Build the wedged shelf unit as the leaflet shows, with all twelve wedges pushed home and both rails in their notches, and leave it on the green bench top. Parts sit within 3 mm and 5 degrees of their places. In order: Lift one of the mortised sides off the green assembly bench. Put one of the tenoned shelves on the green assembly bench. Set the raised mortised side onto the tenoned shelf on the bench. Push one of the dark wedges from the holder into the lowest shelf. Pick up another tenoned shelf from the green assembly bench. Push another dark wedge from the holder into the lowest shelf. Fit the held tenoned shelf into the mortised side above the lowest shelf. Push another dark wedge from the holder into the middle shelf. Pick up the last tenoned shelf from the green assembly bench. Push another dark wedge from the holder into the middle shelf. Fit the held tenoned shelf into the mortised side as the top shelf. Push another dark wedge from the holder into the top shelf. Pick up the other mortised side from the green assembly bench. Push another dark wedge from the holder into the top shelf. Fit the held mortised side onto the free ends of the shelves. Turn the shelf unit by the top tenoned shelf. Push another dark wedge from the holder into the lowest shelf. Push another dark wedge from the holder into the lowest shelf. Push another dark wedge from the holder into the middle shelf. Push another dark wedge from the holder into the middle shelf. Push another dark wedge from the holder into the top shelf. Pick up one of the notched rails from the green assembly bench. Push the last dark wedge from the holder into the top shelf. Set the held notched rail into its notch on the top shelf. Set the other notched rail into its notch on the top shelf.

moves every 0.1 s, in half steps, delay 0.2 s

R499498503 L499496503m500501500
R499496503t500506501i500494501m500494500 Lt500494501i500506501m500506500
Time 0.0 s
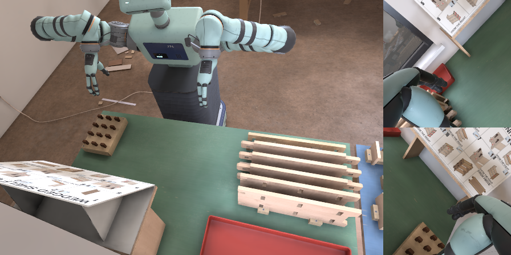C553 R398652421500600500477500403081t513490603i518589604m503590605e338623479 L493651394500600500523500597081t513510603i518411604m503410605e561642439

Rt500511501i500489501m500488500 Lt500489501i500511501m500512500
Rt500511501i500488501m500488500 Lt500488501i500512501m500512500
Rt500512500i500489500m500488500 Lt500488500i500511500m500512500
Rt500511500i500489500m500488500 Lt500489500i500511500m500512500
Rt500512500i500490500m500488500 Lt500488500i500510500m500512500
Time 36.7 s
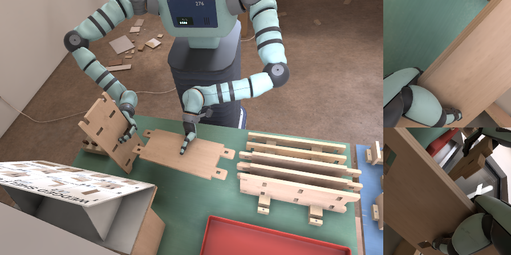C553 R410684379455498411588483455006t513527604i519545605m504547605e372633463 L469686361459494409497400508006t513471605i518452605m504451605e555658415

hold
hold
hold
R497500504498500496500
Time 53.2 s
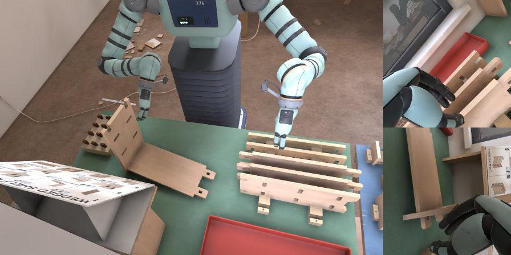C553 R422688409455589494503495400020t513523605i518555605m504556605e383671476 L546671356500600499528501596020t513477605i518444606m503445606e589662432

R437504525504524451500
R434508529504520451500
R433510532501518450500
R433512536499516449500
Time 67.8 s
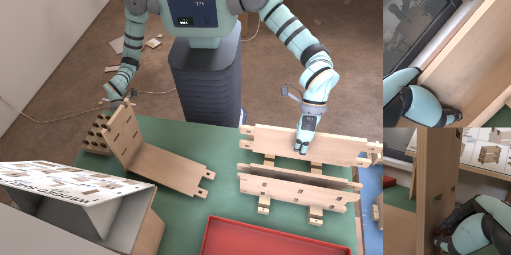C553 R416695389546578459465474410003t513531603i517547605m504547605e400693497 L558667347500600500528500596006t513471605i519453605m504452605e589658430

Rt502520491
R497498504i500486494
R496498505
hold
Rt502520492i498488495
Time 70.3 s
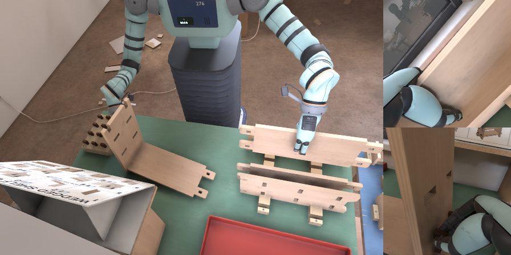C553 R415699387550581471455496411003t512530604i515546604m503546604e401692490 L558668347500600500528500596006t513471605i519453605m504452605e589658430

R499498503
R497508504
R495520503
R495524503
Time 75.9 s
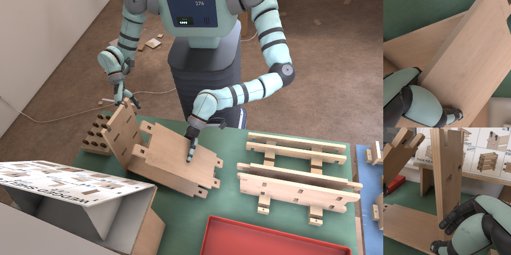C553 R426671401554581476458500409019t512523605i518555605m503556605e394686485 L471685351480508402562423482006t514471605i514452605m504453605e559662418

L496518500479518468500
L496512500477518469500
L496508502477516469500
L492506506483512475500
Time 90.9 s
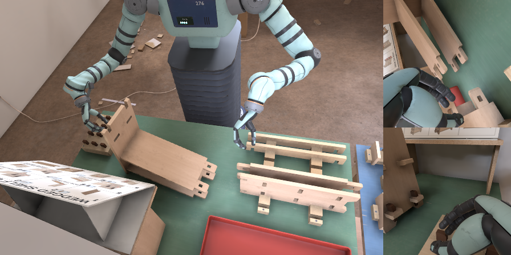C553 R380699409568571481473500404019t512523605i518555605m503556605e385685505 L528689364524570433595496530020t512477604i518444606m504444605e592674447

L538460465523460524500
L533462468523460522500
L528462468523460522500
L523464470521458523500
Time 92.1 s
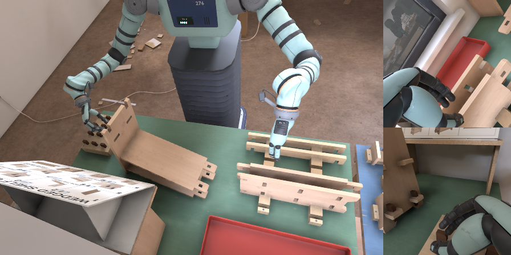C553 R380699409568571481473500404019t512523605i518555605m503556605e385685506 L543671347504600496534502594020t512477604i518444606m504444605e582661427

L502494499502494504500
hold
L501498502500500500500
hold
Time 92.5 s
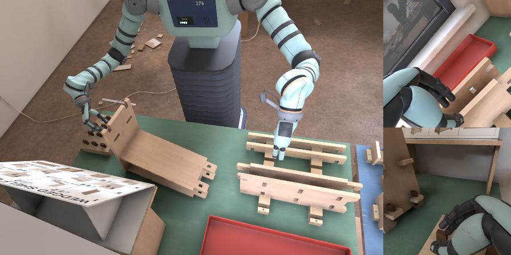C553 R381699409568571481473500404019t512523605i518555605m503556605e385685506 L543670346500600500528500596020t512477604i518444606m504444605e581660426

hold
R503504483
R502512465499500498500
R502520468
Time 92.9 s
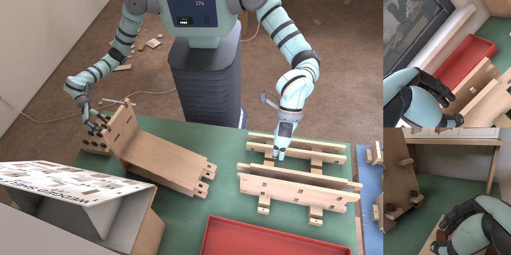C553 R381699408568571481473500404019t512523605i518555605m503556605e385685504 L543670346500600500528500596020t512477604i518444606m504444605e581660426

R503528479t500503500i500498500m500497500
R502530490t500505500i500496500m500495500
R502524499t500505500m500495500
R501514502t500505500i500496500m500495500
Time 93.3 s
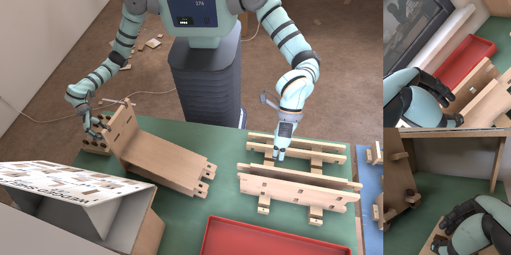C553 R381706402569570481473500404015t513526605i518553605m503553605e387686499 L543671346500600500528500596020t512477604i518444606m504444605e581660426

Rt500504500i500496500m500495500
Rt500502500i500498500m500499500
Rt501511496i500495498m500497498
Rt502521491i499489495m500494497
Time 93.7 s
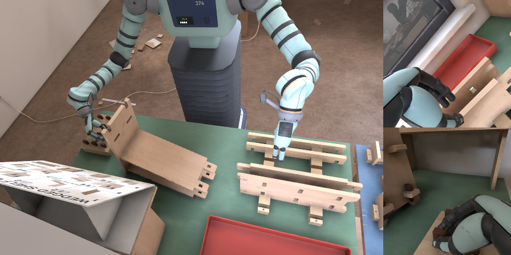C553 R381708402568570481473500404007t513529605i518549605m503549606e388686499 L543671346500600500528500596020t512477604i518444606m504444605e581660426

Rt503522490i499488495m500493497 L499496503
R499492503i499488495m501493497
R499474503t503521491i500487495m501492497
R501454502498502501500
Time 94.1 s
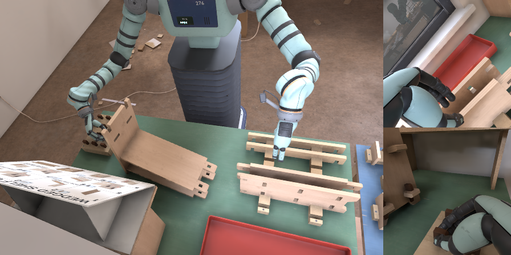C553 R381708402568570481473500404003t513532604i517548604m503549605e388686499 L543670346500600500528500596020t512477604i518444606m504444605e581660426

R504438498t502520491i500487495
R507426492496504505500t502519492i499489495m500493496e487490491
R520410474491506509500t501517493i499490496m500494497e493490477
R534398456489508510500t501515494i500491496e493484461
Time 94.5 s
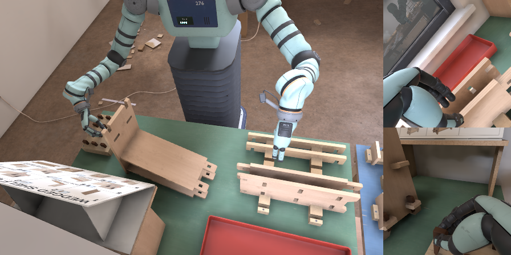C553 R382695401566571478471497404003t513532604i517548605m504548605e385684499 L543670346500600500528500596020t512477604i518444606m504444605e581660426

R546398441488508513500
R559406430487508514500
R567418425487506514500t501516494
R574432424488506515500e533484420
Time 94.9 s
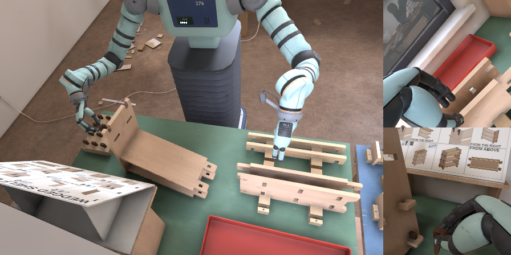C553 R391674388558575468466486407004t513532604i518549604m503548605e384680488 L543670346500600500528500596020t512477604i518444606m504444605e581660426

R573460432487508514500t501517493i499490496
R567490446488506513500
R549510468
R529516487496502502500
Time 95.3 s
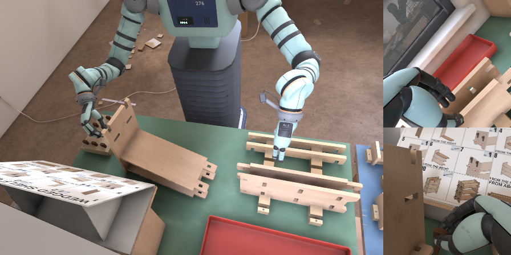C553 R406666372548577459464475410004t513532604i517548604m504548605e392678474 L543671346500600500528500596020t512477604i518444606m504444605e581660426

R513514495
R504506500
hold
hold
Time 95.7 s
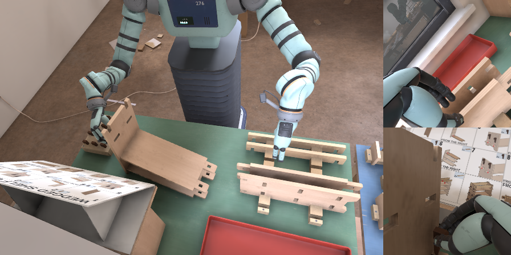C553 R411669370547577457463473411004t513532604i517548604m504548605e396680473 L543670346500600500528500596020t512477604i518444606m504444605e581660426

hold
hold
R499498503
R497498504
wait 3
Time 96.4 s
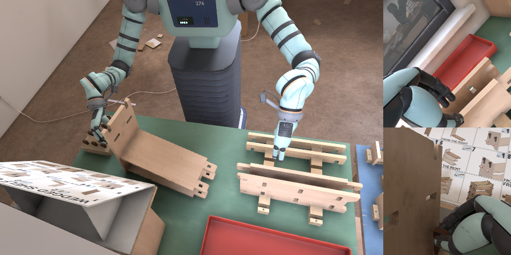C553 R410669370547577457463473411004t513532604i517548604m504548605e396680473 L543670346500600500528500596020t512477604i518444606m504444605e581660426

R508502498497498508500
R513506495498496514500
R511506499498496510500
R504504503
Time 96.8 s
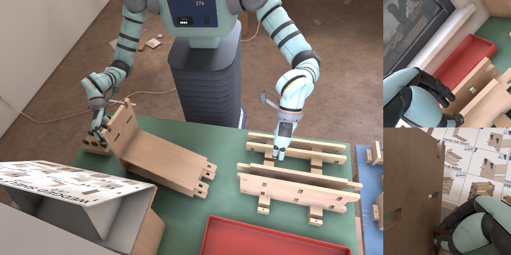C553 R412670369544579457466471411004t513532604i517548604m504548605e396680473 L543670346500600500528500596020t512477604i518444606m504444605e581660426

R500502504
R500502504502500499500
R500500504512502496500
R499498503521504492500
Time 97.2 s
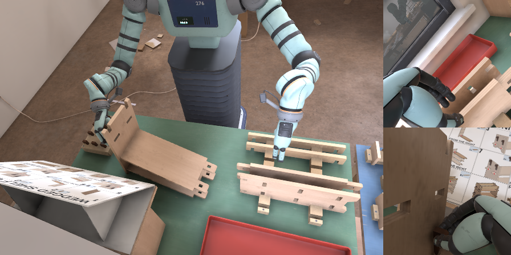C553 R412671370543580458467470410004t513532604i517548604m504548605e396681473 L543670346500600500528500596020t512477604i518444606m504444605e581660426

R500498500525504487500
R497498499527506486500
R497498499522504491500
R496498497515502495500t502518492i500490496m500492496
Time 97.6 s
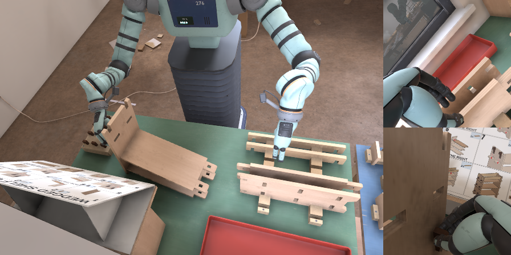C553 R412672370549582471463489408004t512532604i517548604m503549605e396676468 L543671346500600500528500596020t512477604i518444606m504444605e581660426

R495500496507502496500
R495502494t502519492
Ri500489496
Rt503520491
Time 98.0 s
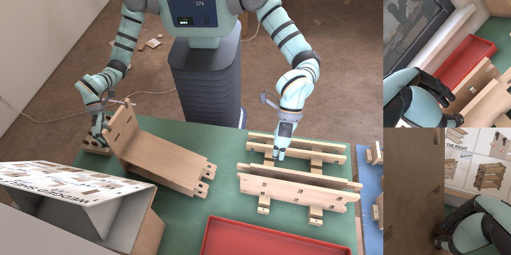C553 R412673368551583476461497408004t512532604i517548604m503549605e396674466 L543670346500600500528500596020t512477604i518444606m504444605e581660426

hold
R499496503
R499498503t502518492i499490496
R498508501
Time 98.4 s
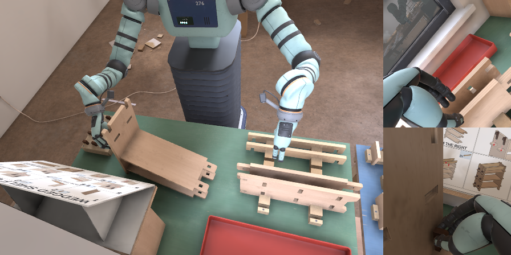C553 R411673368551583476461497408004t512532604i519548605m503549605e396674465 L543670346500600500528500596020t512477604i518444606m504444605e581660426

R496520502t502518493
R495524503
R495524503
R495524503501500502500t502518493i498491496m501493497
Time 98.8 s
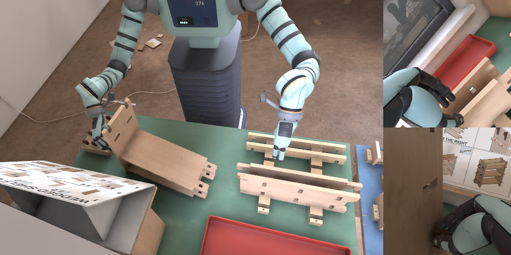C553 R411677368551583476461497408004t512532604i519548605m503548605e396675467 L543670346500600500528500596020t512477604i518444606m504444605e581660426

R496522502t501513495i499493497m501495498
Rt500505498i500498499m500499500
Rt499500500i501501500m499502502
R498512501t499499500i501501500m499503502
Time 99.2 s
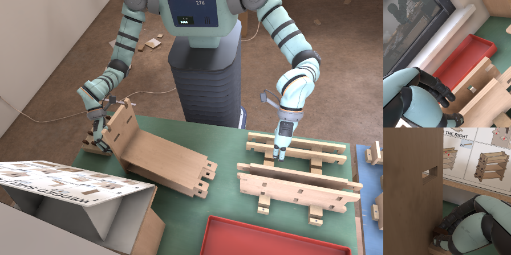C553 R410679368550583475461496408004t513531604i518548604m504547603e396676467 L543670346500600500528500596020t512477604i518444606m504444605e581660426

R499508503t499499499i501503500m499504502
R499506503t499499499m499505502
R499502503t500495500i500508501m499509503
R499498503t500494500i500510502m499511504
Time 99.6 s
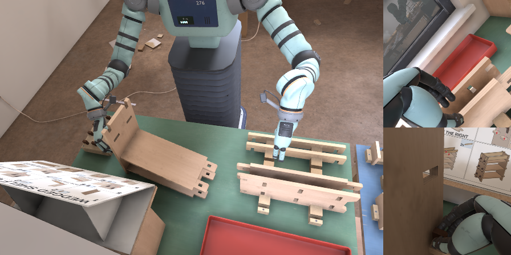C553 R410679368550583475461496408008t513528604i519549604m504548602e396676467 L543671346500600500528500596020t512477604i518444606m504444605e581660425

R496494502t500496500i499511502m499512504
Ri499509501m499512504
Ri499503500m499510502
Ri500497500m499508502
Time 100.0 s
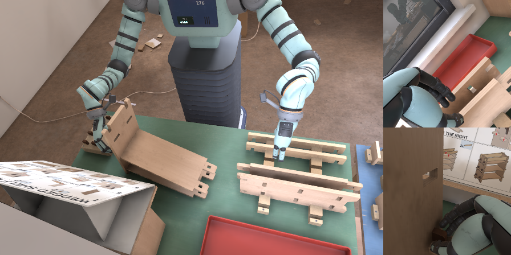C553 R410678368550583476461497408022t513523604i518560605m503555605e396675467 L543670346500600500528500596020t512477604i518444606m504444605e581660425

Ri500495500m500500501
R498492505m501495499 L503498501
R491476509m501494499 L518508491
R478464514 L532520479
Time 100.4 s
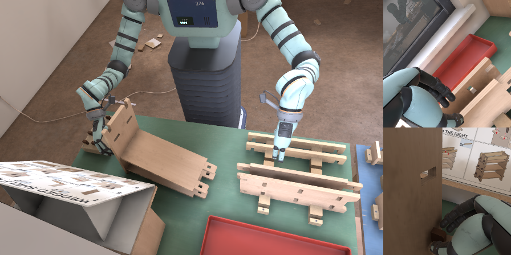C553 R410678368550583476461497408023t513523604i517556605m503560606e396675467 L543671345500600500528500596020t512477604i518444606m504444605e581660426

R458478528497498499500e480500514 L544532467
R437502543495496498500e474514538 L548542462
R423526557494496496500e471522557 L534544474
R419542566495494494500e474524567 L517542489497498499500
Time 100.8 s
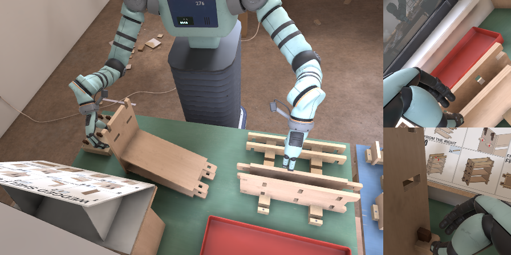C553 R401675374551582475462495408021t513523604i517556605m504556605e391676471 L552678339500600501528499596020t512477604i518444606m504445605e581660425

R424558570495492489500e482526570 L506544499
R433568572497492486500e491524565 L501546502
R449568567499490485500 L501554502
R460564558501490484500 L500560500
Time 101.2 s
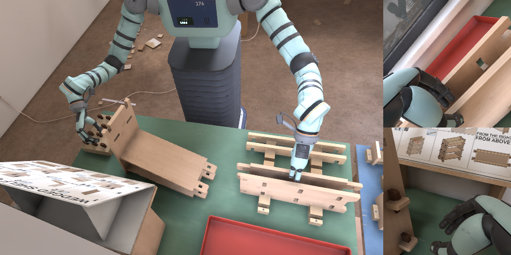C553 R384687388558577475467494406020t513523604i517556605m504556605e386681487 L554689337500600500527500596020t512477604i518444606m504445605e580664427

R472546541503492485500 L500562500
R480528526504494489500 L500558500t500497500i500504500m500502501
R489514514 L500544500t500495500i500506500m500504501
R496504506 L500528500i500506500m500504500
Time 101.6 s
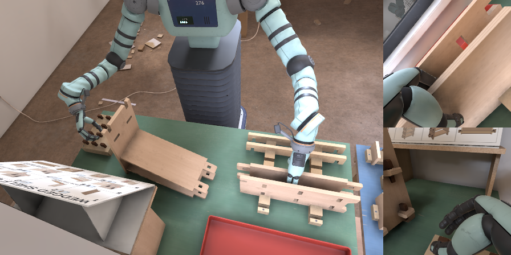C553 R378698398567571479472499404020t513523604i517556605m504556605e385683493 L555702337500600500527500596017t512476604i518445606m504447605e578668430

L501514502t500495500i500506500m500505500
Lt500501500i500506500
Lt500499500m500501500
Lt501490497i500507497m500503498
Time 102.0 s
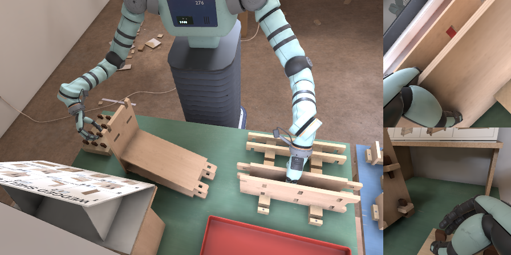C553 R377699399568571480472499404020t513523604i517556605m504556605e385683494 L554704337500600499527501596009t512473605i518451606m504451606e577669430

Lt502480493i499511495m500506497
Lt503474489i499515492m500508496
R503498501
Li498516493m501508496
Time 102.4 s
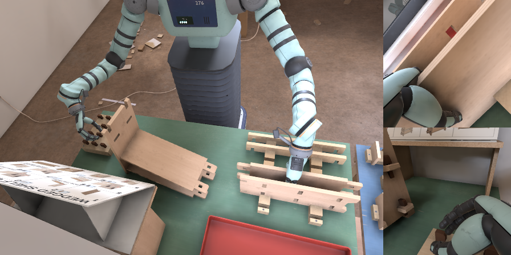C553 R377699399568571480472499404020t513523604i517556605m504556605e385683494 L554705336500600499527501596007t512472604i518453606m503453605e577669430

hold
hold
R504496498
hold
hold
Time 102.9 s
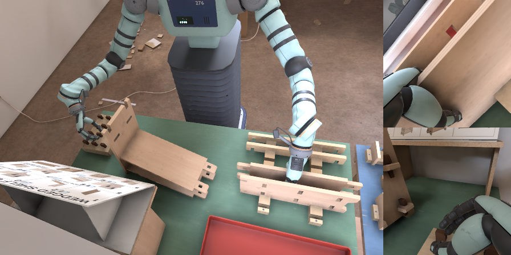C553 R377699398568571480472499404020t513523604i517556605m504556605e385683494 L554705336500600499527501596006t513472604i521453606m504453605e577669430

hold
R504504482
R506512463 Lt504475489i496516492
R506520463 L502510504
R505528475500500500500t500501500i500497500m500497500
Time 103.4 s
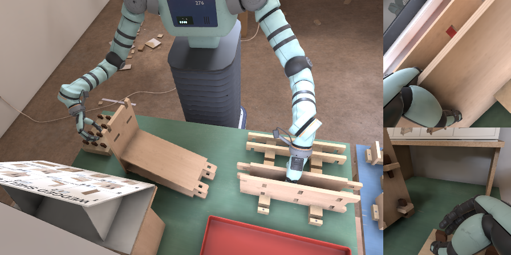C553 R378700396568571480473499404020t513523604i517556605m504556605e386682490 L554705336500600499527501596006t513472604i520453606m504453605e577669430

R503528487t500504500i500495500m500495500 Li502515493
R503524496500500500500i500495500m500495500
R502514499t500504500i500495500m500494500
R500504500t500504500i500495500 Li493516492
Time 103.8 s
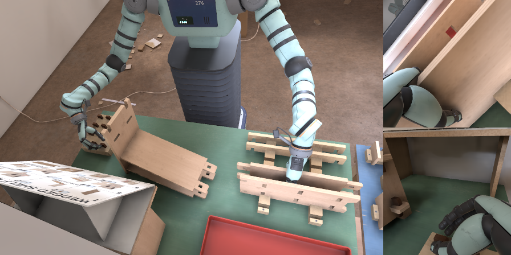C553 R378706391568570480473499404015t513525604i517552605m504553606e388682486 L554705336500600500527500596006t513472604i521454605m504453605e577669430

R501498502
Rt500504501
Rt501509497i500493497m500496498
Rt502518492i499487494m500493496
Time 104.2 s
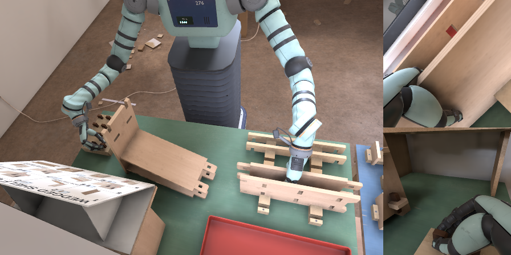C553 R378708391568570480473499404007t513528605i517548606m504548606e388682486 L554705336500600499527501596006t513472604i523454605m504453605e577669430

R502494499t502518492 L502506504t504475489i493517491
R503476501t501513495i500491497m500495498 L502490504
R501454502t502517493i500489495m500494498 L502468504
R504438503497502504500i500488495e490494503 L502444504t505474489i497516493
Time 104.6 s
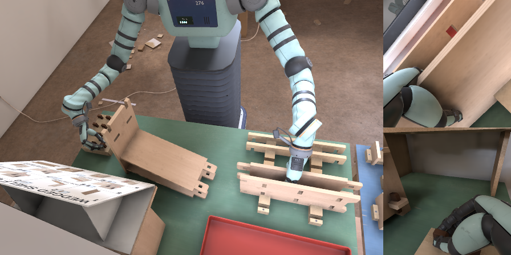C553 R378707391568570480473499404004t513530604i517546605m503547605e388682486 L554705336500600500527500596006t513472604i520454605m504453605e577669430

R512426505495502507500m501494497e494498505 L500426504
R533408503492504511500t501515494i500490495m501495497e493500508 L500406504
R555396501489506514500t501514495i499490496e496500506 L499392503t503474489i493517492
R574398500489506514500m500495498e502500499 L498392501
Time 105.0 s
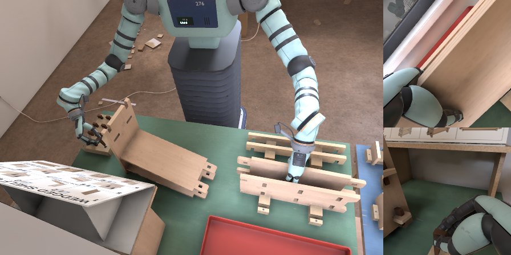C553 R380693391565573478471496404004t513530604i518546605m503547605e386682488 L555693337500600500527500596006t514473605i524456605m504453605e580664428

R589406499489506514500t502515494e510500488 L501400502
R602418497488506515500t502516494e518504478 L501426502t506474489i498515493
R607434495487506514500e529508469 L501454502
R599464492488506513500t501514495e541516470 L501472502t504473488i501514493m500505497
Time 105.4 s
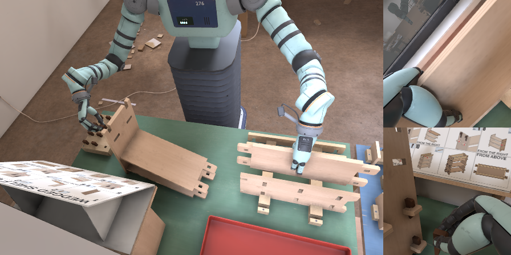C553 R397672390554578468467484407004t513530604i517546605m503547605e387682487 L554672337500600499527501596006t513473605i517454605m504454604e581656423

R583492491491506509500 L499484503i503513494m500504498
R556510492493504504500 Lt500474489i501516493
R530518494 Lt498475489i496518492
R513514498
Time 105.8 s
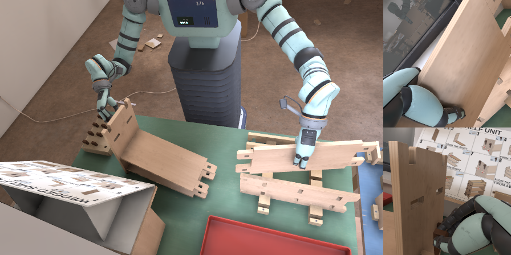C553 R417666388545579459464474410004t513530604i517546605m503547605e396686483 L555668336500600500527500596006t518472605i521453605m504454604e581654422

R503506501t501513495i500491496 Li493517491m500509496
L499494503t502474489i496516492
R499498503
R499498503 Li499514493m500507497
